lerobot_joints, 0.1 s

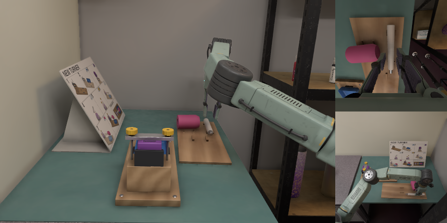R joints 22 110 87 73 76 99 -9, 536 -514 71, 8 0 -100, -99 -5 -8, 27. Torso joints 608. Base. Camera 636 628 392, 5 -96 -27, -100 -6 3
{"j1.pos": 21.8, "j2.pos": 110.5, "j3.pos": 87.4, "j4.pos": 73.4, "j5.pos": 75.8, "j6.pos": 98.7, "j7.pos": -9.4, "grip.pos": 23, "t1.pos": 607.9, "forward.pos": 0.0, "left.pos": 0.0, "turn_left.pos": 0.0}

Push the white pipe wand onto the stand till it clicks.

{"j1.pos": 21.6, "j2.pos": 110.1, "j3.pos": 87.6, "j4.pos": 73.9, "j5.pos": 76.1, "j6.pos": 98.3, "j7.pos": -9.5, "grip.pos": 23, "t1.pos": 607.8, "forward.pos": 0.0, "left.pos": 0.0, "turn_left.pos": 0.0}
